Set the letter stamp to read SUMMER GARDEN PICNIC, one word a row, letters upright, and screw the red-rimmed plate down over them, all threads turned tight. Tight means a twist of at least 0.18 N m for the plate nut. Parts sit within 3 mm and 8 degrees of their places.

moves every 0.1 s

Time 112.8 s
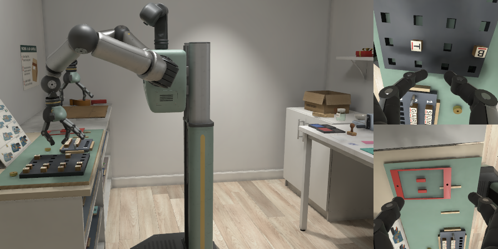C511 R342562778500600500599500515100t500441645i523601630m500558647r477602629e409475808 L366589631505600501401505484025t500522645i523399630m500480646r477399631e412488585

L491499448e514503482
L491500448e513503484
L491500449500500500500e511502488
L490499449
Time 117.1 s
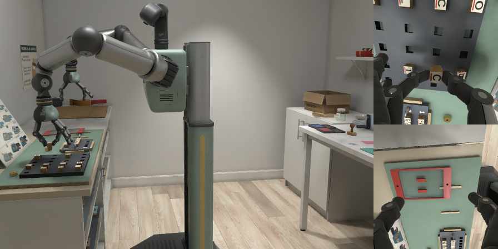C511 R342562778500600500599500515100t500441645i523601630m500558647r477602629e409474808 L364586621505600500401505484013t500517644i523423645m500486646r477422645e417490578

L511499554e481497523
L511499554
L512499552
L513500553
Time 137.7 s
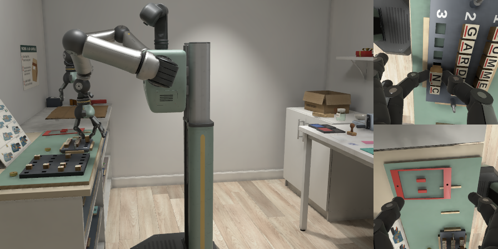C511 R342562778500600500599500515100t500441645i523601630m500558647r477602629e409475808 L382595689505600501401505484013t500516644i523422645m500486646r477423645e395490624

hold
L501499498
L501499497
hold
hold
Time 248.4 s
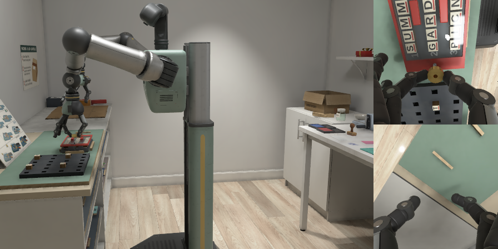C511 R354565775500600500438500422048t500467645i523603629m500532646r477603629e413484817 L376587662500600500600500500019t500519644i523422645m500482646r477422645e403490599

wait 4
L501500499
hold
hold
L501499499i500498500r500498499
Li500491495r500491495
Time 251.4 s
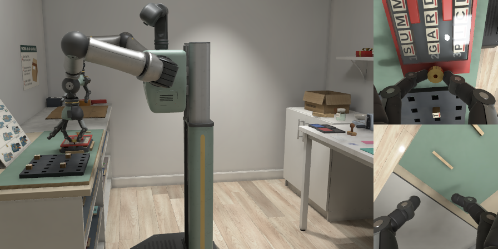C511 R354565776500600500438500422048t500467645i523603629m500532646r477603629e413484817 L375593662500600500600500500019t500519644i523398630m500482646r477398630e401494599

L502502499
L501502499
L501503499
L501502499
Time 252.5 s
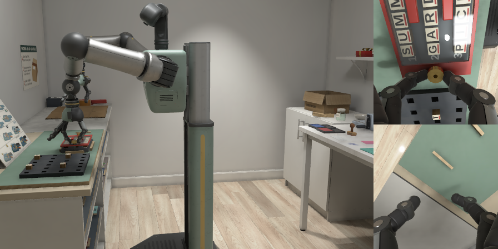C511 R354565776500600500438500422048t500467645i523603629m500532646r477603629e413484817 L375594662500600500600500496019t500519644i523398630m500482646r477398630e401494599

L501500499500545500500
L501499499501554500500e502489505
L501500499501554499500
L502500499500554499500
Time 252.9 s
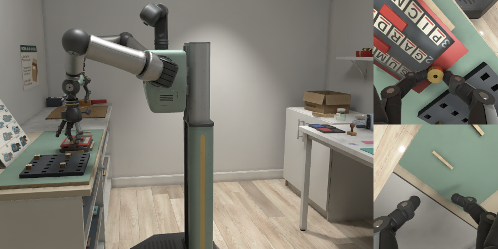C511 R354565776500600500438500422048t500467645i523603629m500532646r477603629e413484817 L375594662500600500568500426019t500519644i523398630m500482646r477398630e402491600

L502499499500554500500
L502500499500554500500e501490507
L501500499500555499500
L501499499500555499500e502488506
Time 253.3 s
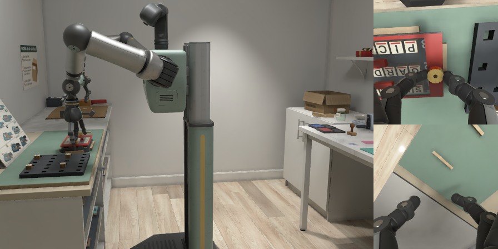C511 R354565776500600500438500422048t500467645i523603629m500532646r477603629e413484817 L375594662500600500492500400019t500519644i523398630m500482646r477398630e402487603

L501500499501554500500
L501499499500554500500
L502499498500554500500e502489509
L501500498500553499500
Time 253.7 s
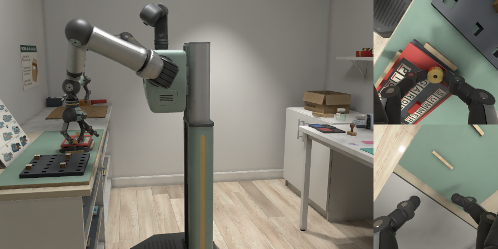C511 R354565776500600500438500422048t500467645i523603629m500532646r477603629e413484817 L375594662500600500423500436019t500519644i523398630m500482646r477398630e404482605

L501499498500553499500
L501499498500555500500e502489509
L501500498500555500500
L501499498500554500500e500499502
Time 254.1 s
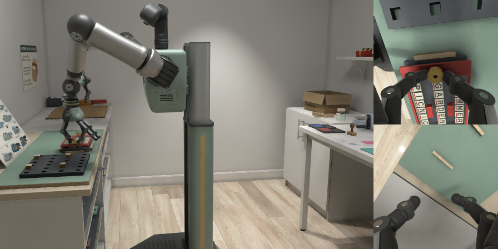C511 R354565776500600500438500422048t500467645i523603629m500532646r477603629e413483817 L375594662500600500401500513019t500519644i523398630m500482646r477398630e405477609

L501499498500554500500
L501500498501554499500e500501500
L501499498500555499500e499502500
L501499498500554500500
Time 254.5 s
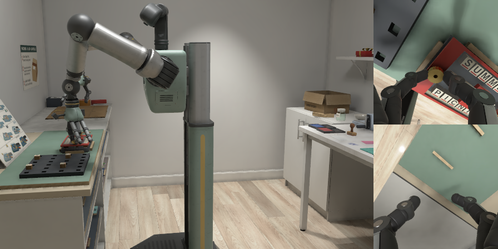C511 R354565776500600500438500422048t500467645i523603629m500532646r477603629e413484817 L375594662500600500441500581019t500519644i523398630m500482646r477398630e405478608

L501500498500553500500e499501500
L501499498500554500500
L500499498501554500500e499502499
L500499498500554500500e499503498
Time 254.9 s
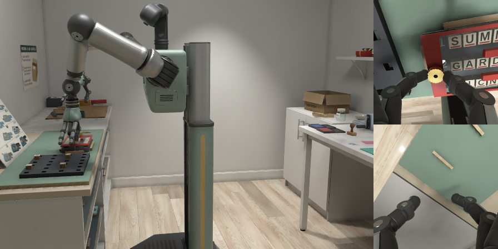C511 R354565776500600500438500422048t500467645i523603629m500532646r477603629e413484817 L375594662500600500518500598019t500519645i523398630m500483646r477398630e405477609

L500499498500554500500
L500499498500554500500e499501500
L500499498500554500500
L500500498500554500500
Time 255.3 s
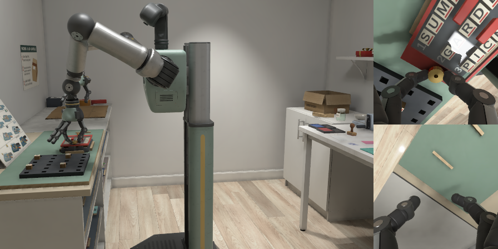C511 R354565776500600500438500422048t500467645i523603629m500532646r477603629e413484817 L375594662500600500583500555019t500519645i523398630m500483646r477398630e405477609

L501499498500550500500
L500499499500532500500
L500499499500511500500
hold
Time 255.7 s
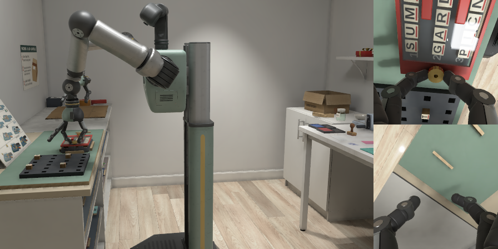C511 R354565776500600500438500422048t500467645i523603629m500532646r477603629e413484817 L375594662500600500598500519019t500519645i523398630m500483646r477398630e406475611

hold
L501499499500498500500t500489496i500498498m500516494r500499499
L501499499500496500500t500496499i500499499m500505498
L501499499500494500500t500501500i500501500m500499500r500501500
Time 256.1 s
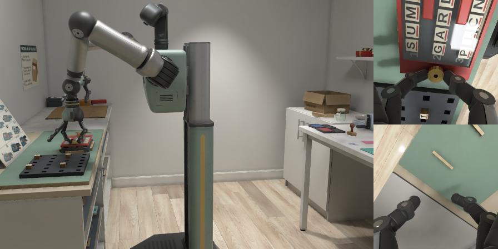C511 R354565776500600500438500422048t500467645i523603629m500532646r477603629e413484817 L375594662500600500597500523020t500520645i523398630m500482646r477398629e406475611

L501499499500489500500r500500501
L501500499500473501500t500501500
L501500499500456501500t500501500i500497498m500499500
L501499500500449501500t500503500m500497500
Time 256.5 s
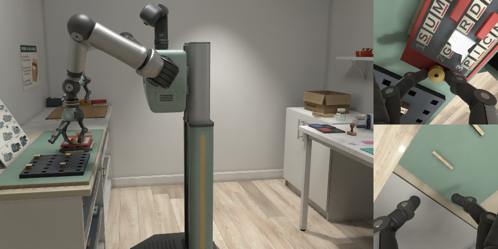C511 R354565775500600500438500422048t500467645i523603629m500532646r477603629e413484817 L375594662500600500576500565024t500522645i523401632m500480646r477398630e405477608

L500499500500447501500t500505500m500495500
L500499499500446501500t500505499r500499500e497510494
L502500499500447500500t500503500
L502500500500447500500i500499499
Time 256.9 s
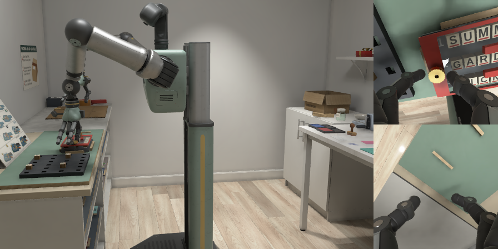C511 R354565776500600500438500422048t500467645i523603629m500532646r477603629e413484817 L375594662500600500506500600033t500526645i523398630m500476646r477398629e404482605

L501500500500447501500
L500499499500447501500r500499499e497511497
L501499499500447500500r500498498
L501499500500447500500
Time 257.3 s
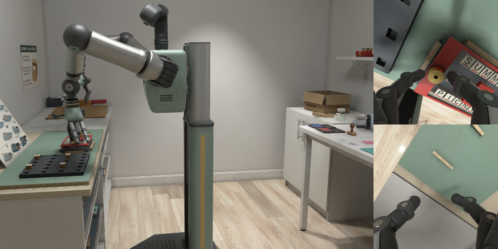C511 R354565776500600500438500422048t500467645i523603629m500532646r477603629e413484817 L375594662500600500433500574033t500527645i523397629m500476646r477399631e403487602

L501500500499447501500
L501499499499446501500e497509498
L502499499500446501500
L501499500500446501500
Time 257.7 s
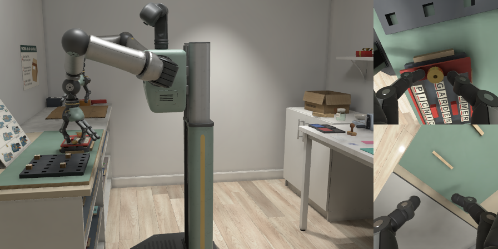C511 R354565776500600500438500422048t500467645i523603629m500532646r477603629e413483817 L375594662500600500400500503033t500527645i523397629m500476646r477399631e402491600

L501500499500447500500e498510498
L501500499500447500500
L502499499500446501500e499503501
L501499500500446501500e500496503
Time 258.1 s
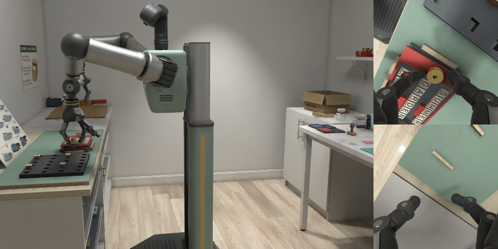C511 R354565775500600500438500422048t500467645i523603629m500532646r477603629e413484817 L375594662499600500428500430033t500527645i523397629m500476646r477399631e401494599

L501499500500446500500
L501500499500447500500e499503500
L501500499500447501500e500497502
L501499499500446501500
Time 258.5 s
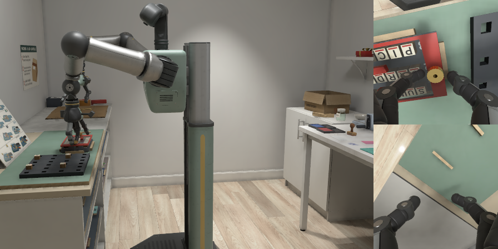C511 R354565775500600500438500422048t500467645i523603629m500532646r477603629e413484817 L375594662500600500500500400033t500527645i523397629m500476646r477399631e401493599

L502499499500446500500e499506498
L501499499500446500500e500498502
L501499500500446501500e500496503
L501499500500447501500
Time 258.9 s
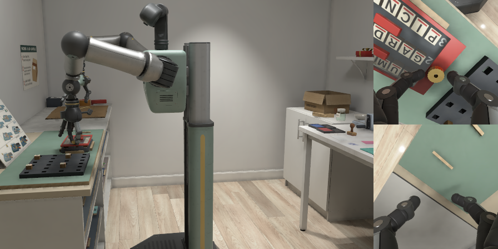C511 R354565776500600500438500422048t500467645i523603629m500532646r477603629e413484817 L375594662500600500572500431033t500527645i523397629m500476646r477399631e401493599

L502500499500447500500
L501500499500447500500e498509498
L501499499500450501500e499501502
L501499500500469501500
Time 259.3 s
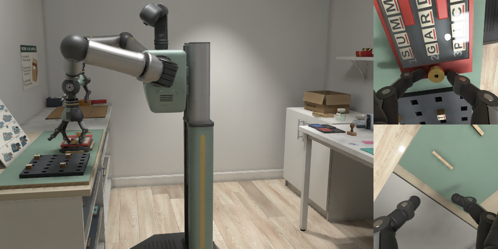C511 R354565775500600500438500422048t500467645i523603629m500532646r477603629e413484817 L375594662500600500600500497033t500527645i523397629m500476646r477399631e401496598

L502499500500489500500
hold
hold
L501500499t500493500i500499499m500507501r500495496
Lm500511498
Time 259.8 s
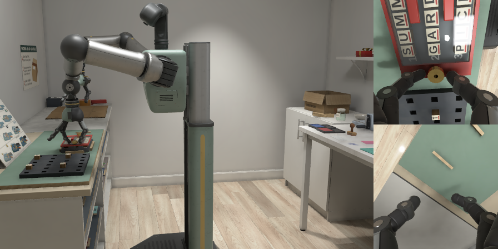C511 R354565775500600500438500422048t500467645i523603629m500532646r477603629e413484817 L375594662500600500600500501028t500524645i523397629m500478647r477398629e401496598

Lm500512497
Lm500513496r500500499
Lt500496499m500513495
Lt500493499m500513495r500501501
Lt500491498
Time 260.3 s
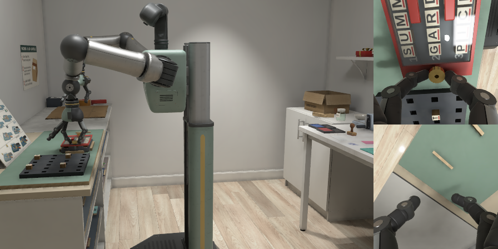C511 R354565776500600500438500422048t500467645i523603629m500532646r477603629e413484817 L375594662500600500600500501021t500522646i523397628m500483646r477397628e401496598

Lt500489497
Lt500487496
Lt500486495
hold
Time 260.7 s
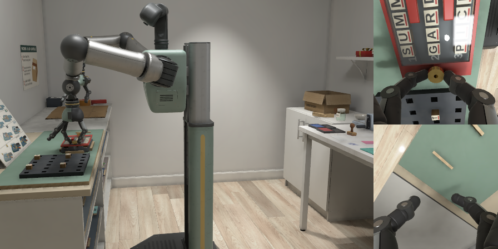C511 R354565775500600500438500422048t500467645i523603629m500532646r477603629e413484817 L375594662500600500600500501021t500520645i523397628m500482646r477397628e401496598

hold
hold
L501499499500522500500
L501499499500545500500e501491504
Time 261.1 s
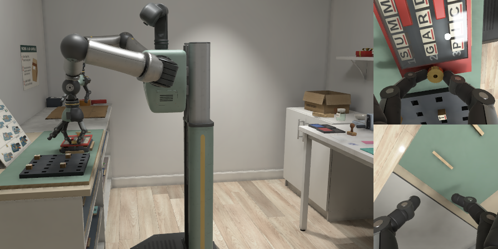C511 R354565775500600500438500422048t500467645i523603629m500532646r477603629e413484817 L375594662500600500598500479020t500519645i523397628m500481646r477397628e401496598

L501499499500554500500
L501499499500554500500e502488504
L501499499501555499500
L501499499500555499500
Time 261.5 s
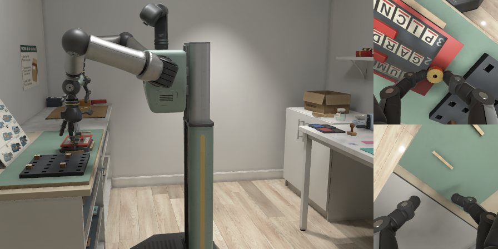C511 R354565776500600500438500422048t500467645i523603629m500532646r477603629e413484817 L375594662500600500552500414021t500519645i523397628m500481646r477397628e402491600

L501499500500554500500e501490506
L501499500500554500500
L502499499500554499500
L501498499500554499500e502489506
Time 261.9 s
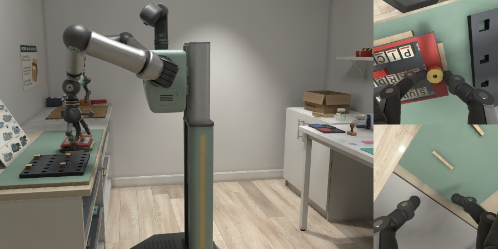C511 R354565776500600500438500422048t500467645i523603629m500532646r477603629e413484817 L375594662500600500474500404021t500519645i523397628m500481646r477397628e402487602

L501499499500554499500
L501499499500554500500e502489507
L501499499501554500500
L501499499501555499500e502490508
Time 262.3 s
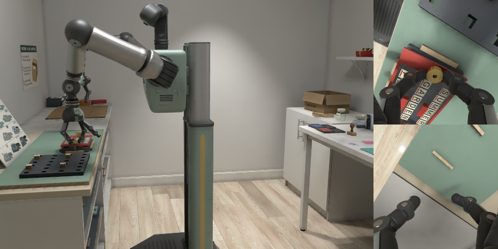C511 R354565776500600500438500422048t500467645i523603629m500532646r477603629e413484817 L375594662500600500412500453020t500519645i523396628m500481646r477397628e404482605

L501499498500554499500
L502499498500554500500
L502499498500554500500e503489509
L501499498500555500500e501496504
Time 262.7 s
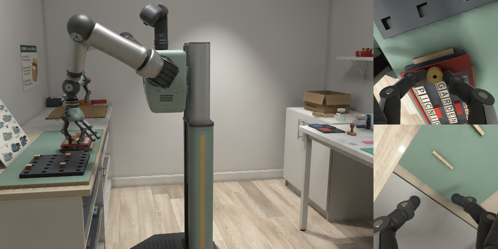C511 R354565776500600500438500422048t500467645i523603629m500532646r477603629e413484817 L375594662500600500405500532021t500518645i523396628m500480646r477397628e405478609

L501499498500553500500
L501499498501553500500e499502499
L501499498500554500500e499502498
L501499497500555500500
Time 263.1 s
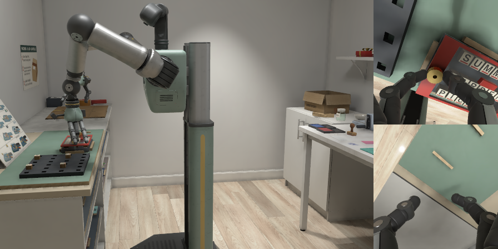C511 R354565776500600500438500422048t500467645i523603629m500532646r477603629e413484817 L375594662500600500458500591021t500519645i523397628m500481646r477397628e405478608

L501499497500554500500e499501500
L501498497500554500500
L500499497500555500500t500501500e499502499
L500499498500553500500e499504499
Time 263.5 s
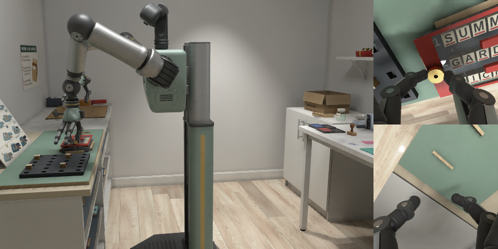C511 R354565776500600500438500422048t500467645i523603629m500532646r477603629e413483817 L375594662500600500536500593021t500521645i523396628m500483646r477397628e405477609

L500498498500553499500
L501499499500555499500t500496498
L502499500500554500500t500493498
L502499500501551500500t500489497
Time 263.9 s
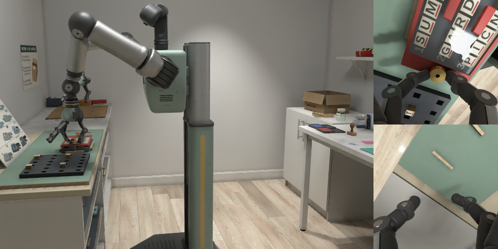C511 R354565776500600500438500422048t500467645i523603629m500532646r477603629e413484817 L375594662500600500592500539021t500523645i523396628m500485645r477397628e406475611

L502499499501532500500
L502499499500512500500
Lt500497500
Lt500495499
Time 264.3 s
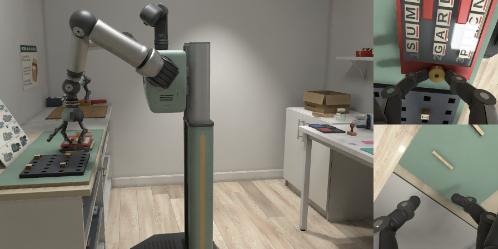C511 R354565776500600500438500422048t500467645i523603629m500532646r477603629e413484817 L375594662500600500598500520021t500522646i523396628m500484645r477397628e406474612

L501499499500499500500t500496499m500509497
L501499499500498500500t500498499m500503499
L501499499500496500500t500500499m500499500
L502499499500494500500
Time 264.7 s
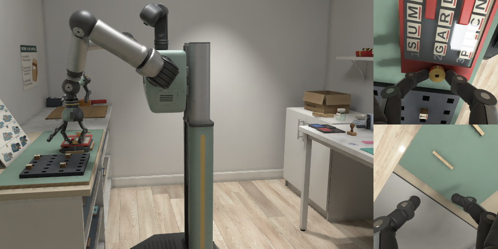C511 R354565776500600500438500422048t500467645i523603629m500532646r477603629e413484817 L375594662500600500597500524023t500523646i523396628m500482646r477397628e406474612

L501499499500490500500t500501500m500499500
L501499499500474501500t500501500m500499500e498504497
L501499499500456501500t500503500m500497500
L501500500500448501500t500504500m500496500
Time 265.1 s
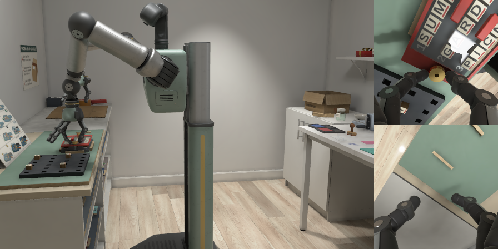C511 R354565776500600500438500422048t500467645i523603629m500532646r477603629e413484817 L375594662500600500575500566027t500525645i523396628m500480646r477397628e405475610

L501500500500447501500t500503500m500496500
L501499500500447501500i500501501m500497501e497510494
L501499499500447500500m500497501r500501501
L501499499500446500500
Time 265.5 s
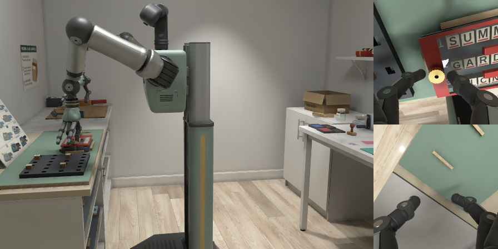C511 R354565776500600500438500422048t500467645i523603629m500532646r477603629e413484817 L375594662500600500505500600033t500527645i523397629m500477647r477397628e404480606

L502500499500446500500t500499499
L501500499500446501500e497510496
L501500500499447501500
L501499500499447501500
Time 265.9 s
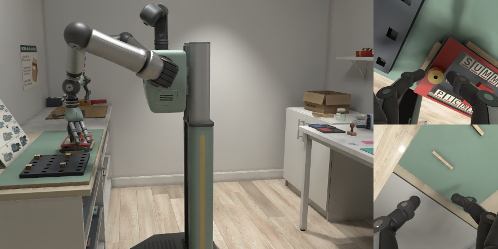C511 R354565775500600500438500422048t500467645i523603629m500532646r477603629e413484817 L375594662500600500432500574032t500526645i523397629m500476647r477398629e403485603

L501499500500446500500
L501499499500446501500
L501500499500447501500e498509496
L501500499500446501500
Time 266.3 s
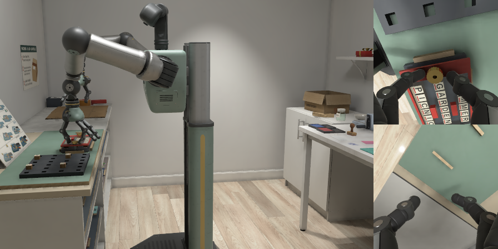C511 R354565775500600500438500422048t500467645i523603629m500532646r477603629e413484817 L375594662500600500400500502032t500526645i523397629m500476647r477398629e402490601

L501499500500446500500
L501499500500446500500
L501499499500446500500e498508498
L501499499500447501500e499503500
